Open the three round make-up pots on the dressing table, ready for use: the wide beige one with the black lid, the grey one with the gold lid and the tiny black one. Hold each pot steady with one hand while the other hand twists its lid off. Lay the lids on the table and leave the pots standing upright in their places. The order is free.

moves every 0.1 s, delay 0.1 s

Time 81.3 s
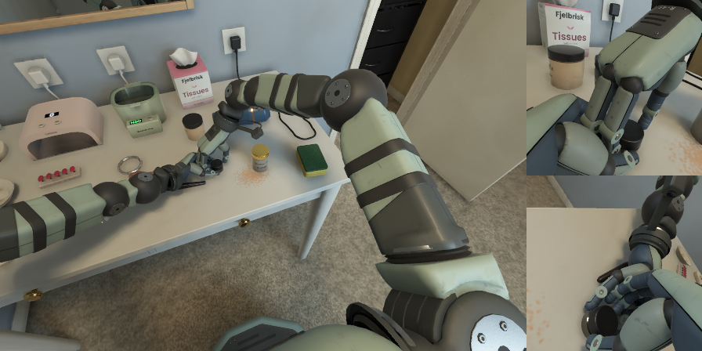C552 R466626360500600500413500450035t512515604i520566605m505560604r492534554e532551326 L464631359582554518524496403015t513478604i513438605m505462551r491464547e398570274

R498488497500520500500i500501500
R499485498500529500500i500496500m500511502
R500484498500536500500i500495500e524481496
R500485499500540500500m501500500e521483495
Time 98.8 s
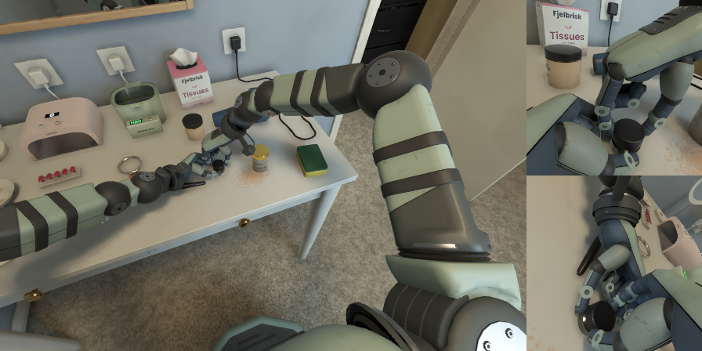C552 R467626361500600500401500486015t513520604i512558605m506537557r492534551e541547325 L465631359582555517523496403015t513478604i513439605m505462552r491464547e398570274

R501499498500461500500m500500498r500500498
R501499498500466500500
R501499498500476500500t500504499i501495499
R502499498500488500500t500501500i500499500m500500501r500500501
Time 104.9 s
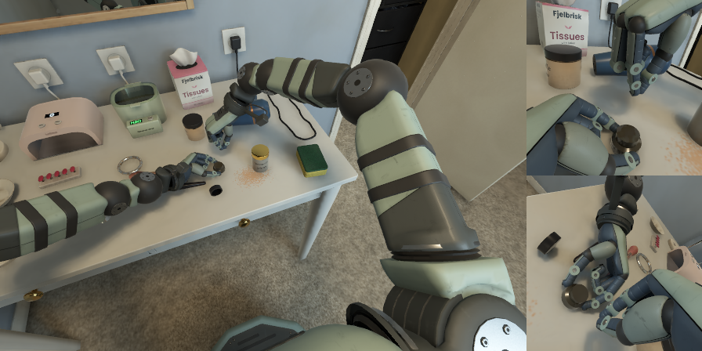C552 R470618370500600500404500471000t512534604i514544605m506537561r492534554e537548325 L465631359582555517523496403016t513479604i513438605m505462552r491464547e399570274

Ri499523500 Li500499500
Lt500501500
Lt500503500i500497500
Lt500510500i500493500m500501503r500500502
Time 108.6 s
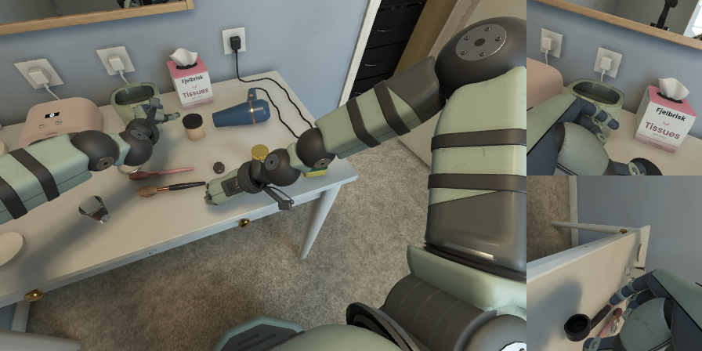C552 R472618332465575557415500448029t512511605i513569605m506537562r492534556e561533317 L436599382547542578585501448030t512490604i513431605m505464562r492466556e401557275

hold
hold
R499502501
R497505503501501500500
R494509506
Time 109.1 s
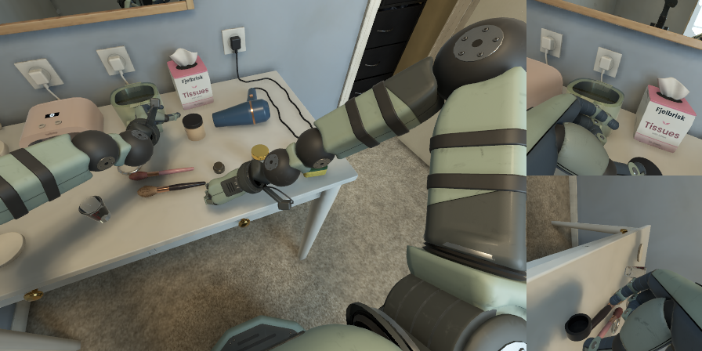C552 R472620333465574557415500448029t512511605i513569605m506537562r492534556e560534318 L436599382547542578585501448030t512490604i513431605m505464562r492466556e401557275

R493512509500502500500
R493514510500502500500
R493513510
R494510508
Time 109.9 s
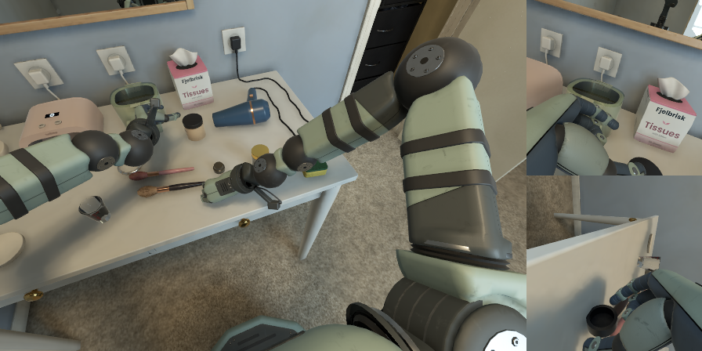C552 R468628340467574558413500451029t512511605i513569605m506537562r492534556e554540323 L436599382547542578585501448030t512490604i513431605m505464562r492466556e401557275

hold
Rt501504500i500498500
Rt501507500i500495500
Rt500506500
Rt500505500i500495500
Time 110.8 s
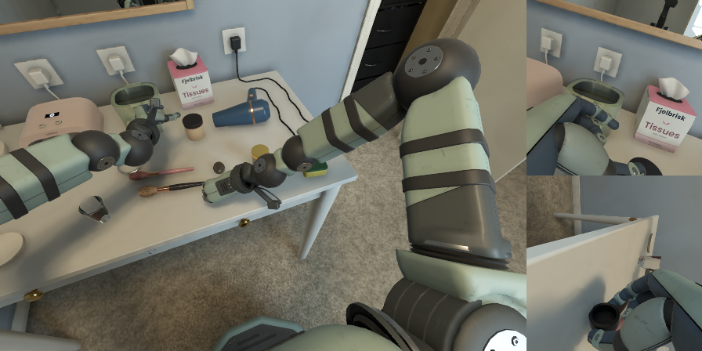C552 R468628340467574558413500451016t513520605i513561606m506537562r492534556e554541323 L436599382547542578585501448030t512490604i513431605m505464562r492466556e401557275

Rt500504499i500495499m500500499r500500499
Rt501509498i501491498m500500497r500500497
Rt501511497i502489497
Ri501490498m500500497
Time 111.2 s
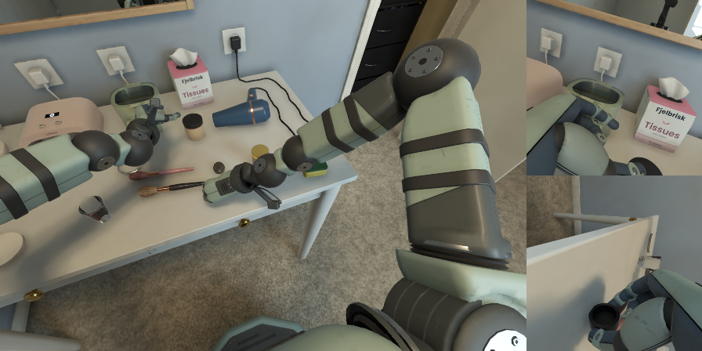C552 R468628340467574558413500451015t513521604i513559605m506537560r492534553e554541323 L436599382547542578585501448030t512490604i513431605m505464562r492466556e401557275

Rt500512497i501489497m500500497r500500498
Ri501489498r500500498
Rm500500497r500500498
hold
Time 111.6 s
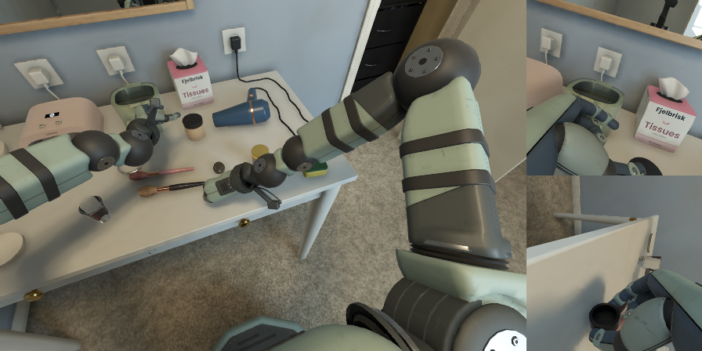C552 R468628340467574558413500451014t512521604i513559605m506537557r492534551e554541323 L436599382547542578585501448030t512490604i513431605m505464562r492466556e401557275

R500498499t501511498m500500498r500500498
R500496499499501501500t502511498m500500498
R500493499496503502500
R500491500492507504500m500501498r500501498
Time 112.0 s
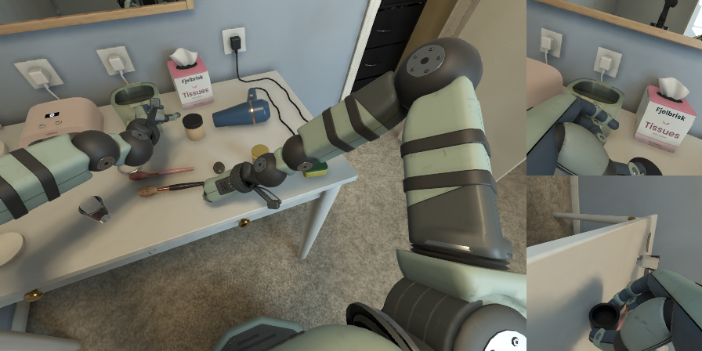C552 R467627339467575557412498452014t513521604i513559605m506537554r492534549e554540322 L436599382547542578585501448030t512490604i513431605m505464562r492466556e401557275

R500491500485513506500
R501492500480518508500
R501494500476521510500
R501495500474522511500r500501499
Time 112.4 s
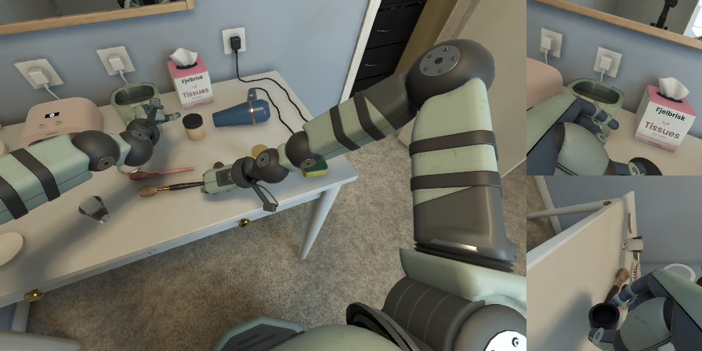C552 R468624339470585542405478478015t513521604i513559605m506538553r492535548e559542322 L436599382547542578585501448030t512490604i513431605m505464562r492466556e401557275

R502496500473522511500
R502496500473523511500
R502497501473523511500
R502498501473523511500e512514502
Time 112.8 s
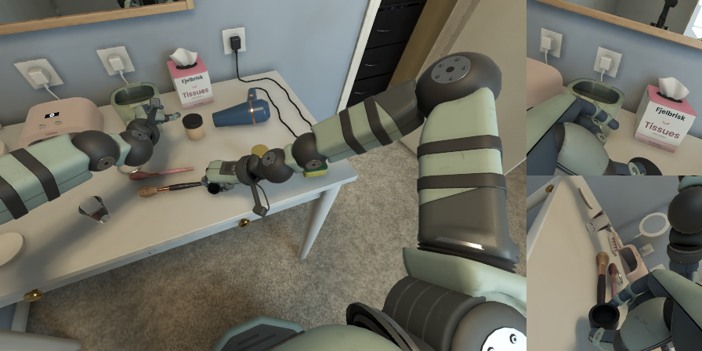C552 R468623339466592520409463517015t513521604i513559605m506538553r492536547e563545323 L436599382547542578585501448030t512490604i513431605m505464562r492466556e401557275

R502500500474523511500
R503503499474523511500
R503504500473522511500
R503505500473522511500
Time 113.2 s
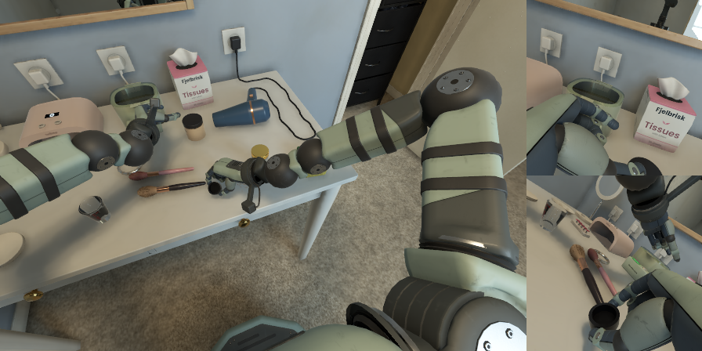C552 R469624339454589498428464559015t513521604i513559605m506538553r492536547e568550323 L436599382547542578585501448030t512490604i513431605m505464562r492466556e401557275

R503505500473523511500
R503506499474522510500
R502507498476520509500
R502507498480518508500
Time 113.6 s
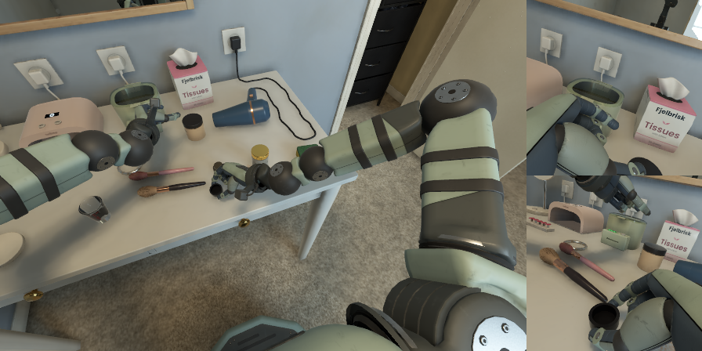C552 R469626338436574482460488591015t513521604i513559605m506538553r492536547e570556324 L436599382547542578585501448030t512490604i513431605m505464562r492466556e401557275

R502507499486513506500
R501507499491508504500
R500506499
R500504499
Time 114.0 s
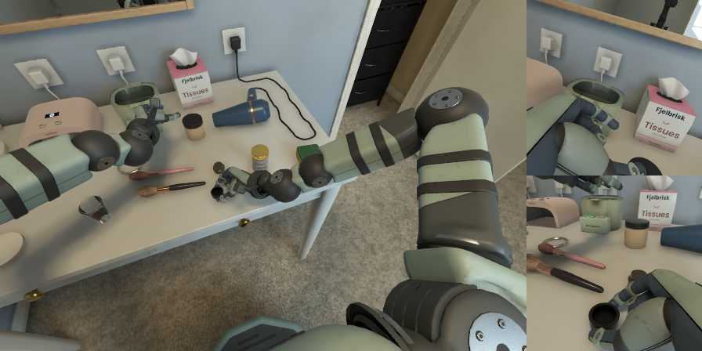C552 R470629338428567480473500596015t513521604i513559605m506538553r492536547e570559325 L436599382547542578585501448030t512490604i513431605m505464562r492466556e401557275

R500502499500500500500
hold
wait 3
R500500499
R500501499
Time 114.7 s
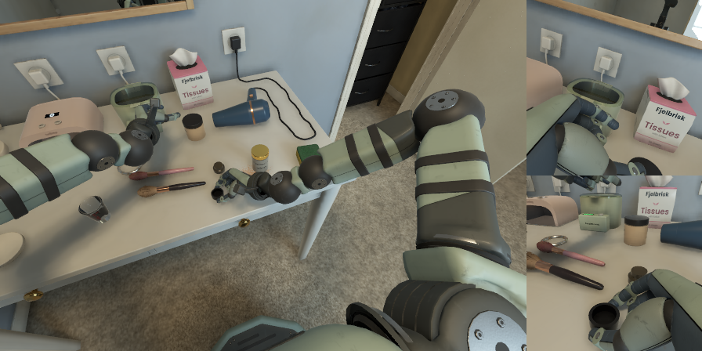C552 R470630338428567480473500596015t513521604i513559605m506538553r492536547e570559325 L436599382547542578585501448030t512490604i513431605m505464562r492466556e401557275

R500502499
R500502499
R500502499
R500499499
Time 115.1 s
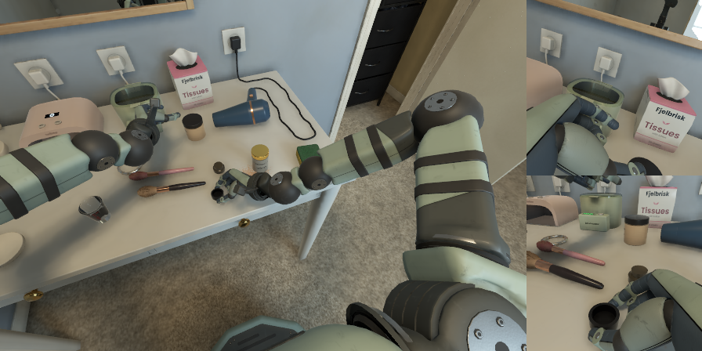C552 R470630338428567480473500596015t514521604i513559605m506538553r492536547e570560325 L436599382547542578585501448030t512490604i513431605m505464562r492466556e401557275

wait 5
Rt500508498i501492498
Rt500502500i500498500
Rt500499500i500501500
hold
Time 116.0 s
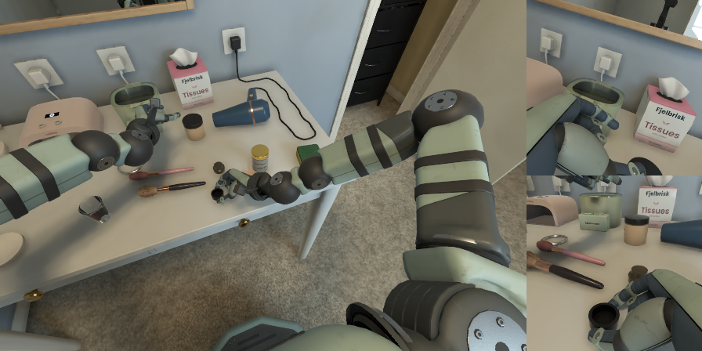C552 R470630338428567480473500596017t513519605i513560606m506538553r492536547e570560325 L436599382547542578585501448030t512490604i513431605m505464562r492466556e401557275

Rt500499500i500501500
Ri500501500
Rt500497500i500503500
Rt500492500i500508500m500499503r500499503
Rt500493500m500500505r500499504
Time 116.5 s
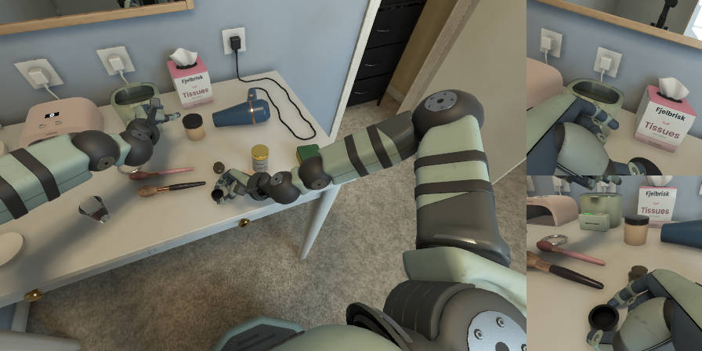C552 R470630338428567480473500596022t513516605i513564606m506538553r492536547e570560325 L436599382547542578585501448030t512490604i513431605m505464562r492466556e401557275

Ri500504500m500500505r500499504
Ri500500499m500500505r500499505
Ri500499500m499499504r500499504
Rm499499504r500499504
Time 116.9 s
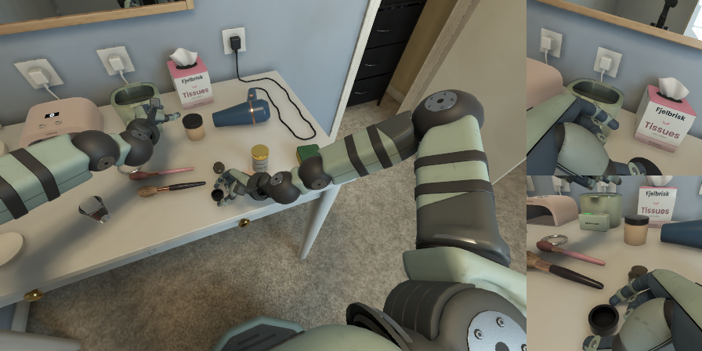C552 R470630338428567480473500596028t513512605i513567605m506537560r492534553e570560325 L436599382547542578585501448030t512490604i513431605m505464562r492466556e401557275

hold
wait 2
Lt500503501i501497501m500500505
Lt500509501i503490501m499494521
Lt500516500i504485500m499473538
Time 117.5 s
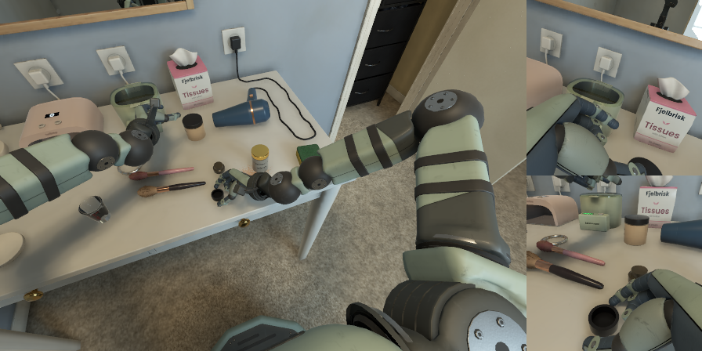C552 R470630338428567480473500596028t513511605i513567606m505536562r492533555e570560325 L436599382547542578585501448036t512493605i514427606m505464570r492466556e401557275

Lt500517498i505486499m500452536
Li505490498
Lm502473504
Lm501487499
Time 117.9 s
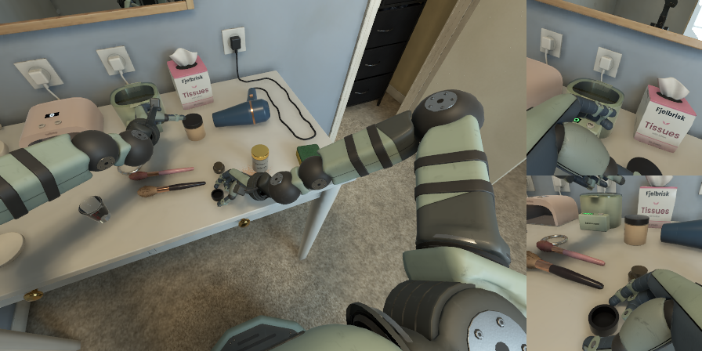C552 R470630338428567480473500596028t513511605i513567606m505536562r492533555e570560325 L436599382547542578585501448080t512509604i519413605m505419606r492466556e401557275

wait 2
Lm500499500
hold
Lt500499500i500501500m500501500
R501497499 L500500499
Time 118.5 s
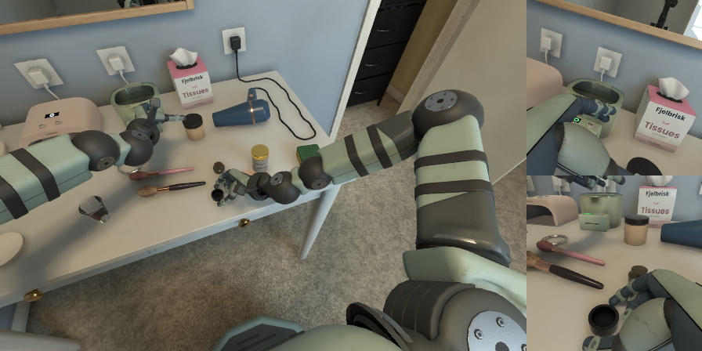C552 R470630338428567480473500596028t513511605i513567606m505536562r492533555e570560325 L436599382547542578585501448081t512510603i520412605m505410605r492466556e401557275

R503494499 L500502499
R506487500 L500507500i500499500
R508480501 L501510500
R510469502 L502513501500500499500
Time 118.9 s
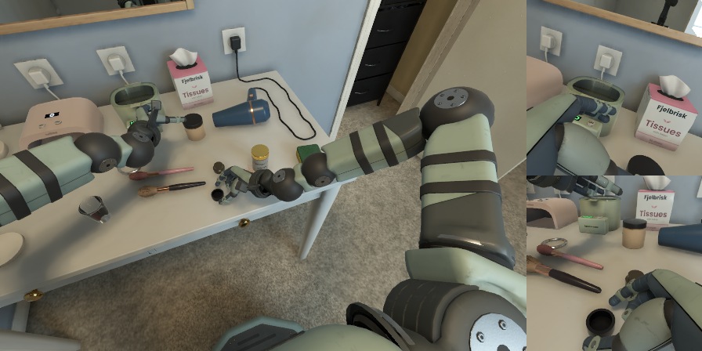C552 R472625339428567480473500596028t513511605i513567606m505536562r492533555e573556323 L436602382547542578585501448081t512509603i520411604m505411605r492466556e401558275

R512459502501500499500 L502516502
R514450505503499496500 L502517502
R515447511507498491500t500498500i500502500 L502517502
R516445520513496484500t500495500i500505500 L502517502
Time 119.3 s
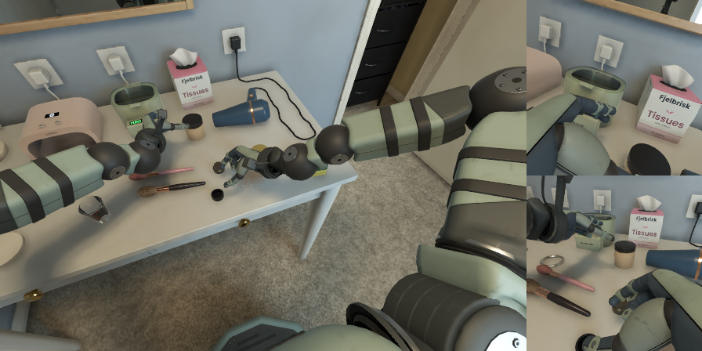C552 R478606342433572483472497596028t513511605i513568606m505536562r492533555e580542315 L437609383547542577585500448081t512509603i520411605m505411605r492466556e403562277

R518447528518495479500t500492500i500508500e496460478 L502517502
R519447533521494475500t500490500i500510500e489461479 L502517502
R519450535522494473500t500489500i500511500e482464481 L501516503
R517454533522494475500t500491500 L501515502
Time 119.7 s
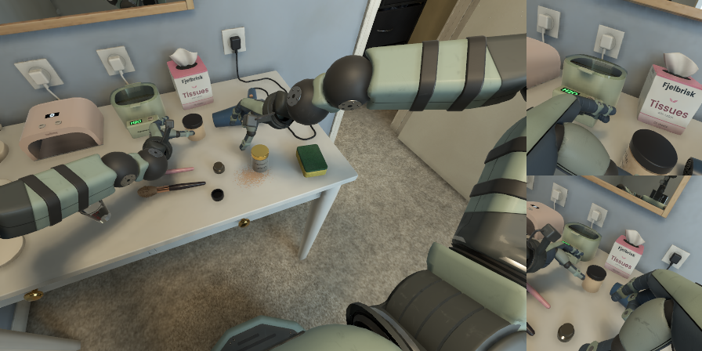C552 R487585356463593503460482590045t513500605i513579606m505536562r492533555e577526305 L438616385547542578585500448081t512509603i520411605m505411605r492466556e405567280

R514461528519495478500 L502513501
R510473520514497484500i500501500 L501509501
R506483512508498490500 L500505500
R503492505504499495500
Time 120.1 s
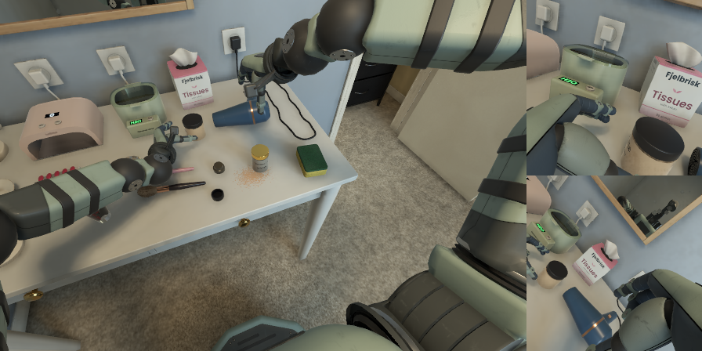C552 R493572366486597521450475583052t513495605i513584606m505536562r492533555e571518300 L438621386547542577585500448081t512509603i520411605m505411605r492466556e407569281

L501500499
hold
hold
hold
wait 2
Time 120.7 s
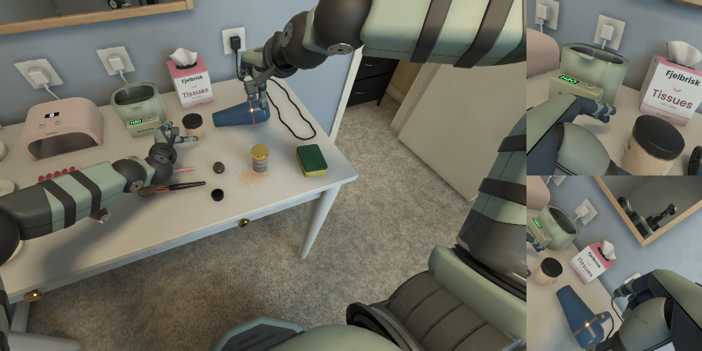C552 R493572366487597522449474582052t513495605i513584606m505536562r492533555e570517300 L438621386547542578585500448081t512509603i520411605m505411605r492466556e407569281

L499498499
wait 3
Rm500500501
Rt500499500i502502500m500501510
Rt500497499i505504499m499512529
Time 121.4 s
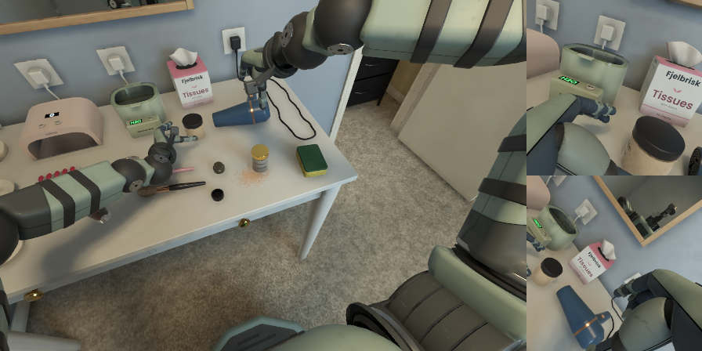C552 R493572366487597522449474582052t513495605i513584606m505536563r492533555e571517300 L438621386547542577585500448081t512509603i520411605m505411605r492466556e407569281

Rt500495499i506505499m499531539
Ri505505499m501548531
Rm501537514
Rm501523501
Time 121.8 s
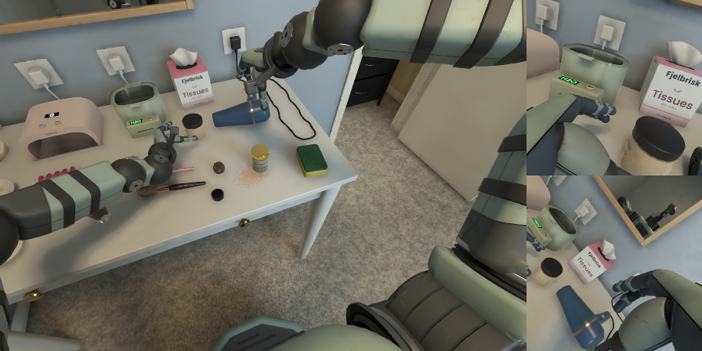C552 R493572366487597522449474582080t513490603i519588605m505579606r492533555e571517300 L438621386547542578585500448081t512509603i520411605m505411605r492466556e407569281

Rm501511499
hold
hold
Rm500501500
hold
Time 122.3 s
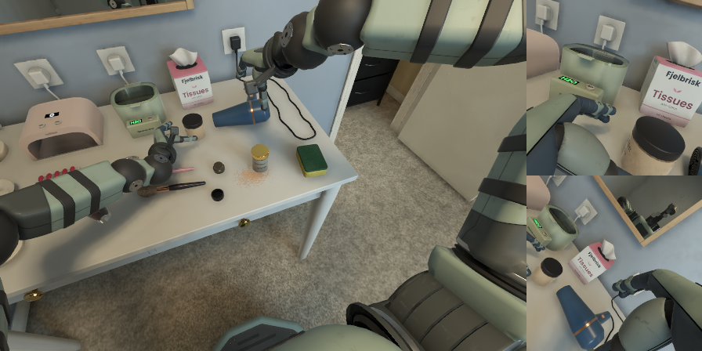C552 R493572366487597522449474582080t513490603i520588605m505590605r492533555e571517300 L438621386547542578585500448081t512509603i520411605m505411605r492466556e407569281

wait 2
L501501501t500496501i500501500m500502500
L503503504i500505501m500505500
L507507509t500495502i500503501m500502501
L509509513t500498500i500503500m500503500
L510510516t500499500m500502500
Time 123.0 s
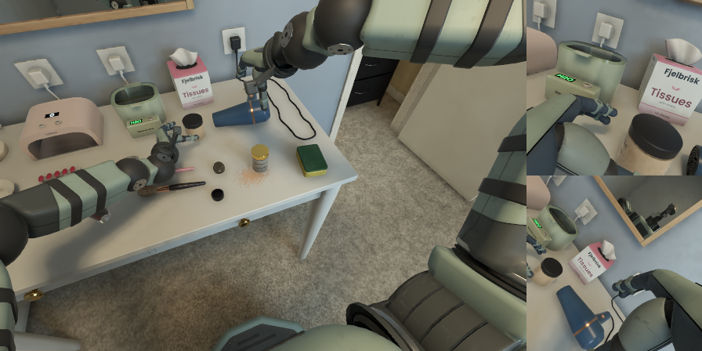C552 R493572366487597522449474582080t513490603i520588605m505590605r492533555e571517300 L440623389547542577585500448078t512505605i520415605m505414605r492466556e412572284

L509509515
R499499498 L507507511500500501500
L504504506
L501501502
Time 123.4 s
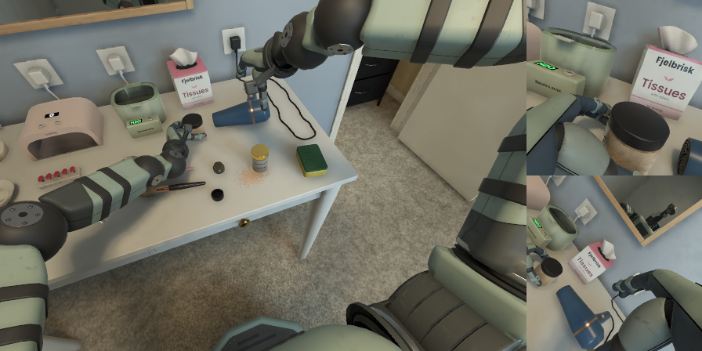C552 R493572366487597522449474582080t513490603i520588605m505590605r492533555e570517300 L443627395547543577585500448075t512505604i520417605m505416605r492466556e418577286

hold
hold
Lt500498500i500503500m500502500
Lt500495500i500506500m500506500
Lt500495500i500506500
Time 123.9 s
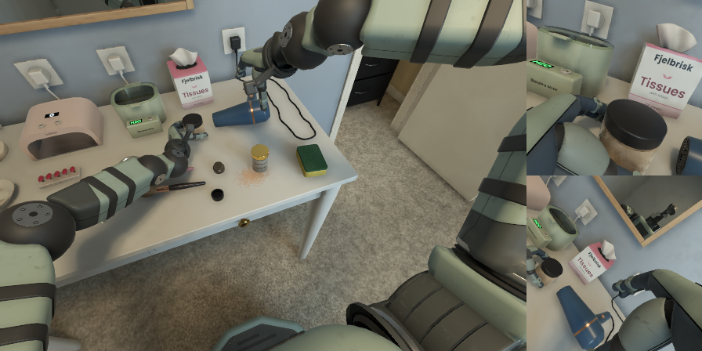C552 R493572366487597522449474582080t513490603i520588605m505590605r492533555e570517300 L444627395547543577585500448071t512502604i520420605m505419605r492466556e419577287

Lt500495500i500506500m500505500
Lt500495500i500506500m500505500
L500499499t500495500i500506500m500505500
Lt500495500i500506500m500505500
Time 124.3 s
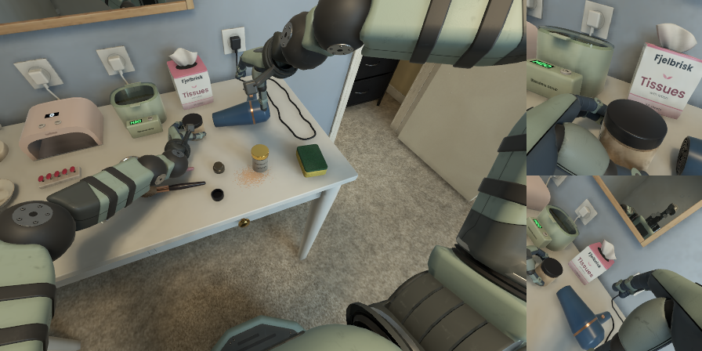C552 R493572366487597522449474582080t513490603i520588605m505590605r492533555e570517300 L443627395547543577585500448058t512497604i520427605m505425605r492466556e419577287

Lt501500500i500501500m500505500
Lm500502500
Lt500492500i500504500m500502500r500500499
Lt500484500i499507500m500504500r500500497
Lt501479499i499510500m500507499
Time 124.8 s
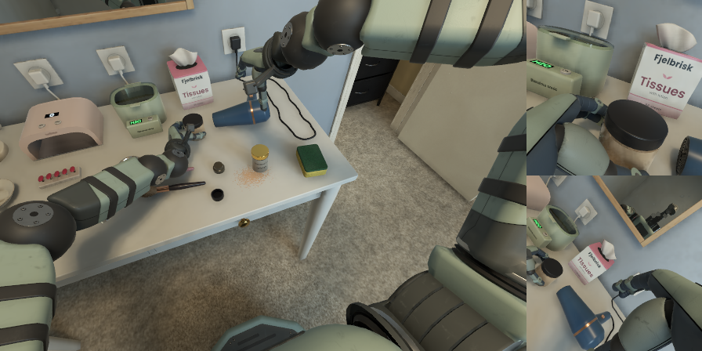C552 R493572366487597522449474582080t513490603i520588605m505590605r492533555e570517300 L444627395547543577585500448056t513497604i520428605m505428605r492466555e419577287

Lt501481499m500508499r500500497
Li499511500m500509499r500500498
Lr500500498
Lr500500498
hold
Lt501481498r500500498
R496500497 L500495499
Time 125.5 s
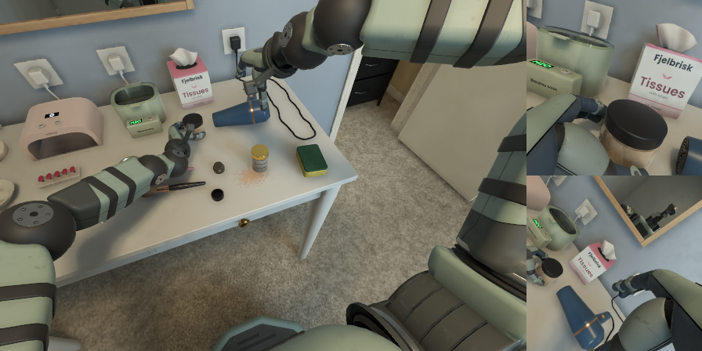C552 R493572366487597522449474582080t513490603i520588605m505590605r492533555e570517300 L444627395547543577585500448054t513495605i520429606m505428605r492466550e419577287

R491500494 L499488499r500499498
R481501490 L499477499
R473501486 L499468497
R466502482 L500462494500500499500r499499499
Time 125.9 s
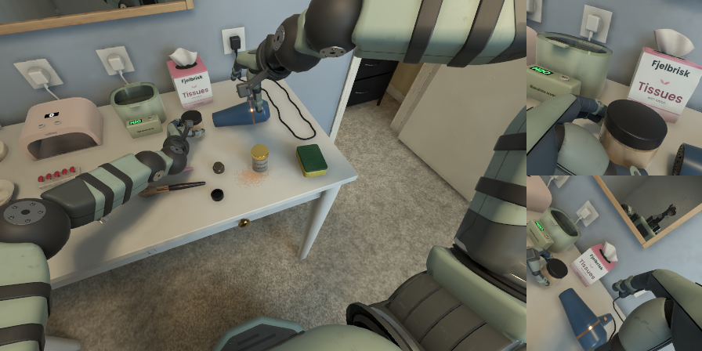C552 R489572364487597522450474582080t513490603i520588605m505590605r492533555e567516300 L444623395547543577585500448054t512495604i520428606m505428605r492466548e418574286

R462502481 L501463489
R460503480 L504470478500501500500
R462504481500501500500 L506481467500502500500
R465505483498504500500 L508490456500502500500e473489482
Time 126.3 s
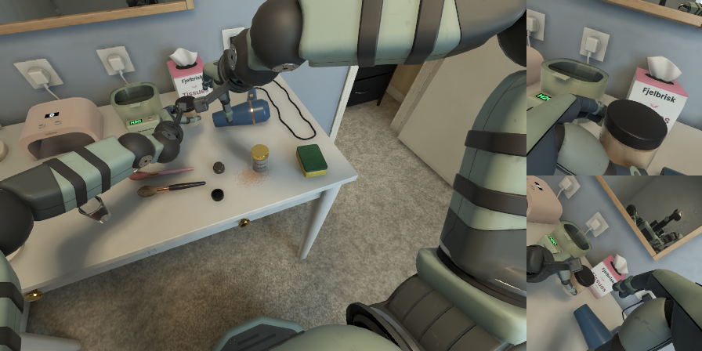C552 R473574357487597522449475582080t513490603i520588605m505590605r492533555e553512300 L444609391548542577585500448054t512495604i520428606m505428605r491465548e412564283

R467508486495507499500 L510496448500502500500e472494480
R472512492492513497500 L511499445500503500500
R478516496489518496500 L511500446
R482516498489519496500 L510501451500502500500
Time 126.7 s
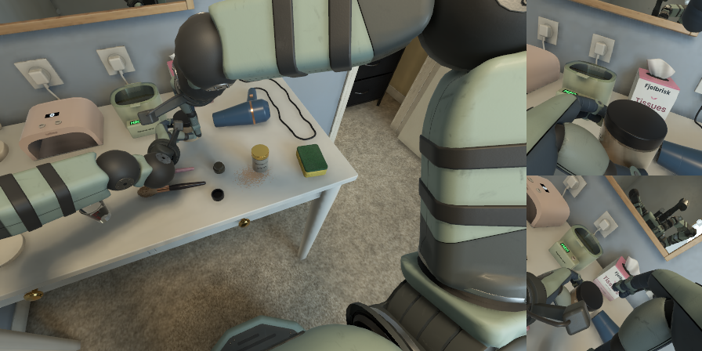C552 R459579352493599515462484591080t513490603i520588605m505590605r492533555e530513299 L449606368550542575583500444054t512495604i520428606m505428605r491465547e398559273

R486515499489518496500 L510500458500502500500
R492511500492513497500 L508500469
R496506500495508498500 L506499481500501500500
R500502500 L504500491
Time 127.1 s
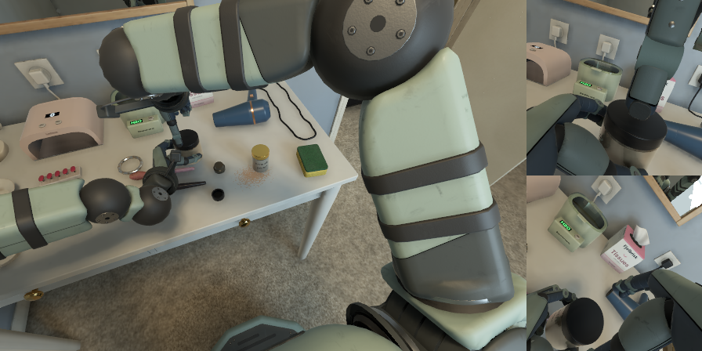C552 R454585352499600501483499599080t513490603i520588605m505590605r492533555e517518298 L453606352552542574582500443054t512495604i520428606m505428605r491465547e395559269

hold
hold
L501499500
hold
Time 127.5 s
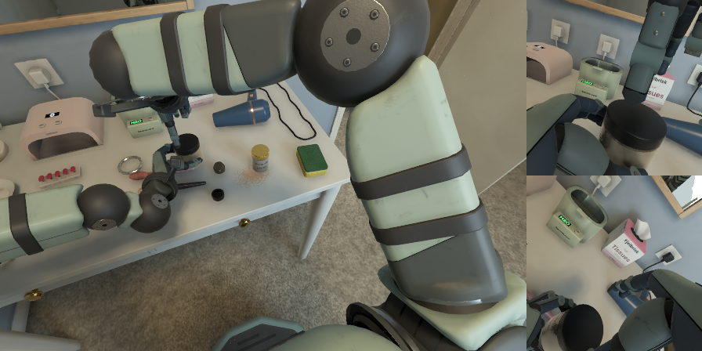C552 R453585351500600500484500599080t513490603i520588605m505590605r492533555e516518298 L453606351552542574582500442054t512495604i520428606m505428605r491465547e394559269

hold
L502499500
R502499500 L503499500
hold
R502499499
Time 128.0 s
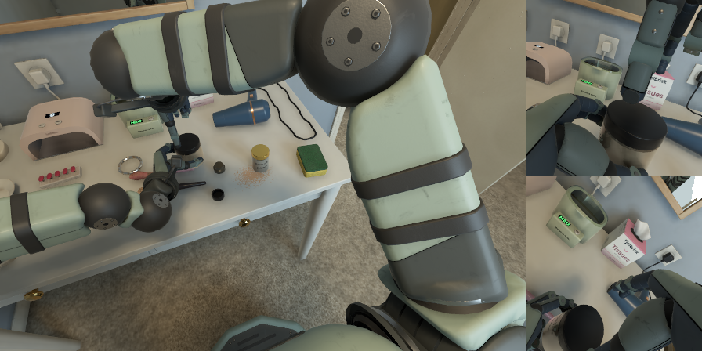C552 R453585352500600500484500599080t513490603i520588605m505590605r492533555e516518298 L453606351552542574582500442054t512495604i520428606m505428605r491465547e395559269

hold
hold
R502503500t500508501i500496501m500496500 Lt502471496i499515498m499513497r500499500
R503508500t500509501i500495501m500495500 Lt503463492i499519497m499517496
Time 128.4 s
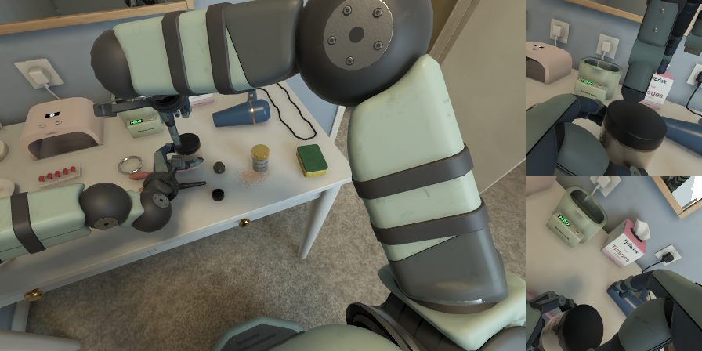C552 R454585352500600500484500599080t513492604i520586605m505589605r492533555e516518298 L453606351552542574582500442054t512495604i520429606m505428605r491464547e395559269

R505514500i500496500m500495500 Li499520497
R505518500i500500499m500495500 Lt504462491m500517496
R504519500i501502498m500495500 Lr500500499
R502517499m500496500
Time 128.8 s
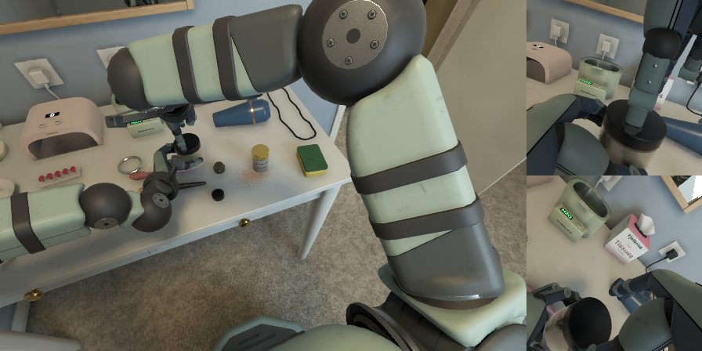C552 R455593352500600500484500599069t513499604i520580607m505582605r492533555e517520300 L453606351552542574582500442053t512494605i520429605m505429605r491464547e395559269

R501512499
R501508499i500501499
Ri500498500
hold
